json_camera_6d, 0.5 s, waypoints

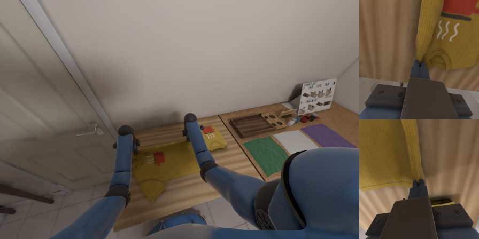R 66 153 898, 0 70 71, -26 -69 68, 3. L -302 224 830, 0 70 71, 25 69 -68, 3. Base. Camera 819, 0 -69 -72
{"right": {"position": [0.066, 0.153, 0.898], "rotation": [-0.966, 0.187, -0.178, -0.258, -0.688, 0.678], "gripper": 0.003}, "left": {"position": [-0.302, 0.224, 0.830], "rotation": [0.968, -0.179, 0.176, 0.251, 0.688, -0.681], "gripper": 0.003}, "base": [0.000, 0.000, 0.000]}

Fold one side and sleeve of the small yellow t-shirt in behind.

{"right": {"position": [0.058, 0.146, 0.936], "rotation": [-0.966, 0.189, -0.176, -0.257, -0.637, 0.727], "gripper": 0.002}, "left": {"position": [-0.311, 0.216, 0.868], "rotation": [0.968, -0.182, 0.173, 0.250, 0.637, -0.729], "gripper": 0.001}, "base": [0.000, 0.000, 0.000]}
